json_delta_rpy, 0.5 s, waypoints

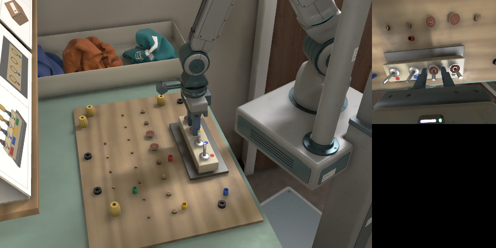R 223 324 71, -1 -1 -100, 93 -37 0, 35. Base. Camera -543 916 867, 63 -46 -63, -59 -81 0

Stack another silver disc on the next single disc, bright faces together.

{"arm": {"position": {"x": 4.4, "y": 4.9, "z": 42.3}, "rotation": {"roll": 0.1, "pitch": 0.0, "yaw": 0.0}, "grip": 0.34}, "base": {"forward": 0.1, "left": 0.0, "turn_left": 0.0}}
